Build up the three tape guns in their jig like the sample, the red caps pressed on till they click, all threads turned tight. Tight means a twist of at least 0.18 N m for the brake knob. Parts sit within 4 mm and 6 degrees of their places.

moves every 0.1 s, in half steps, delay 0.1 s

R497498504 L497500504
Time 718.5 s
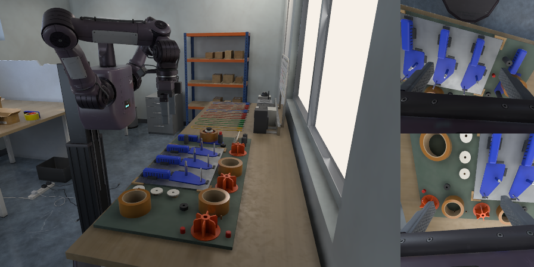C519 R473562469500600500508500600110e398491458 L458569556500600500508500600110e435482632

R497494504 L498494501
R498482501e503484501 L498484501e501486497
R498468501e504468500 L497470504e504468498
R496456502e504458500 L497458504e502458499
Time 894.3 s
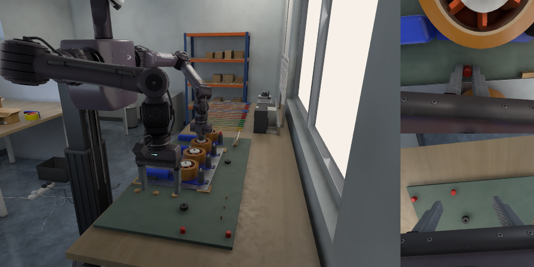C519 R472597410500600500403500523085e400510406 L500635589500600500592500460015e470525644

hold
L498480502e500488502
L498456502e494482506
L498434502e488476512
L498418498
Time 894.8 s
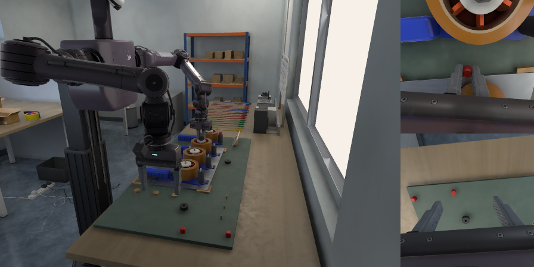C519 R472597410500600500403500523085e400511406 L500628589500600500592500461015e469523645

L504410488
L511414472
L524436445
L533462421
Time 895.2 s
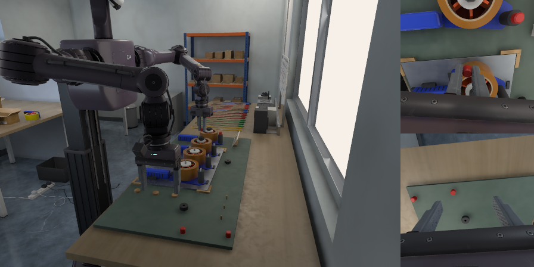C519 R471597410500600500403500523085e400510406 L501612586500600500592500461015e468517647

L539482409e571474419
L541494407e567470408
L539504415e555482412
L531512425
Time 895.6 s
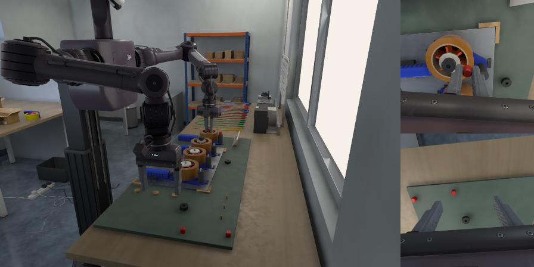C519 R472597410500600500403500523085e400510406 L511607564500600501592501461015e482512630

L522524445
L513532466
L506530488
L502520500
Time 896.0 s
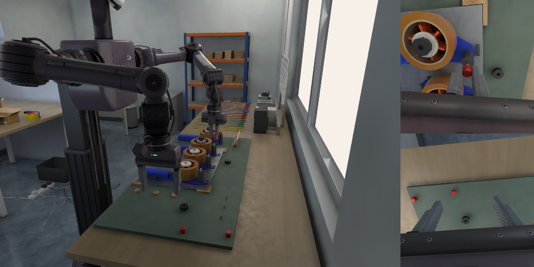C519 R472597410500600500403500523085e400511406 L515613553500600500592501461015e489514617

L500508502
L498502502
hold
hold
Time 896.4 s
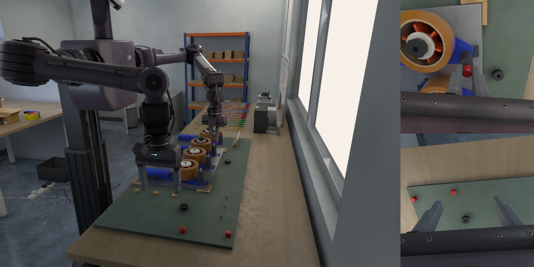C519 R472597410500600500403500523085e400511406 L516615553500600500592500460015e490515616

hold
L496502502
L494506500
L496508500
L498510502
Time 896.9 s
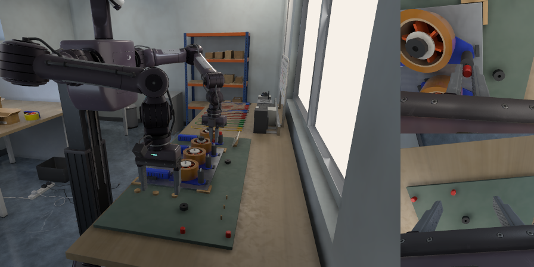C519 R472597410500600500403500523085e400511406 L515615553500600500592500461015e490516616

L498510504
L498512502
L498516504
L498522504
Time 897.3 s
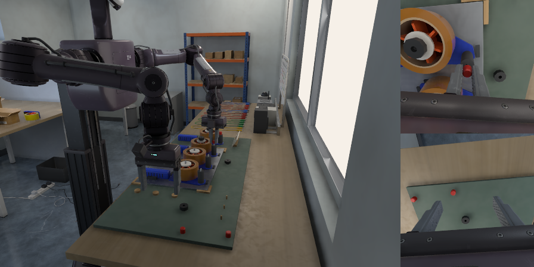C519 R471597410500600500403500523085e400511406 L515616553500600500592500461015e490516615

L498526504
L500526506
L500516504
L498498502
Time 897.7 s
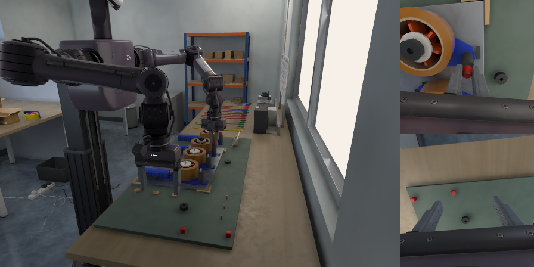C519 R472597410500600500403500523085e401511406 L515619553500600500592500460015e490518615

L498496502
hold
L498496502
hold
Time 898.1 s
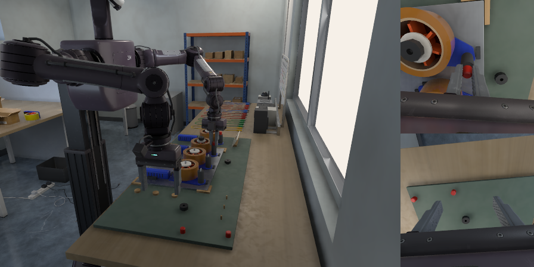C519 R472597410500600500403500523085e400511406 L515619553500600500592500460015e490518615

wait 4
L498498504
hold
hold
L498504502
L498510502
L498514504
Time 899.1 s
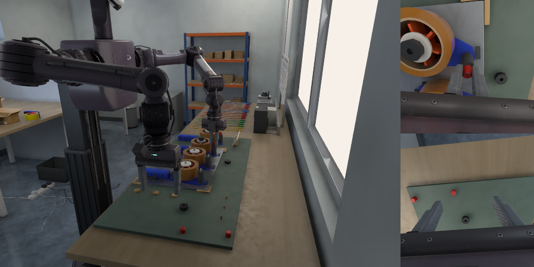C519 R472597410500600500403500523085e400511406 L515619553500600500592500461015e490518615

L498514502
L498514502
hold
L498506502500502500500
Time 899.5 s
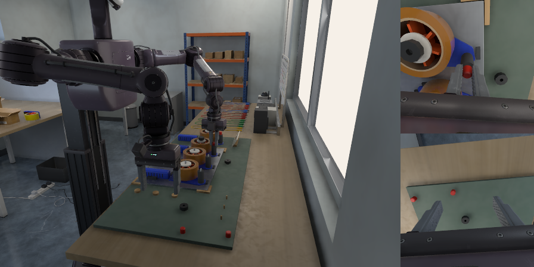C519 R471597410500600500403500523085e400511406 L515619553500600500592500461015e490518615

L498498502
L498496502
hold
hold
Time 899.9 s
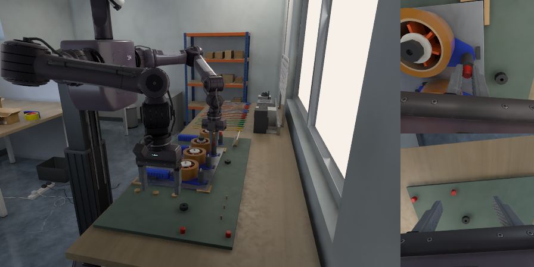C519 R472597410500600500403500523085e400511406 L515619553500600500592500460015e490518615

hold
L498508502
L498516502
L498520502
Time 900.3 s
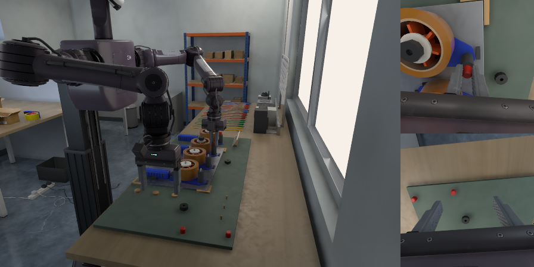C519 R471597410500600500403500523085e400511406 L515619553500600500592500460015e490518615

L498522502
hold
L498518502
L498508502
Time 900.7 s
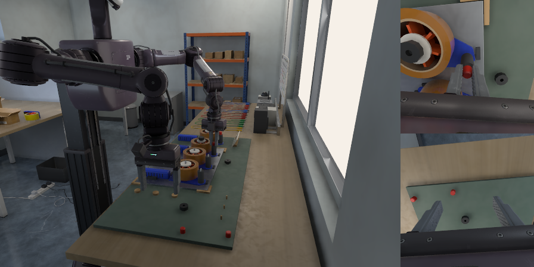C519 R471597410500600500403500523085e401510406 L515620553500600500592500460015e490518615

L498498502
L498494502e502490498
Re502498500
hold
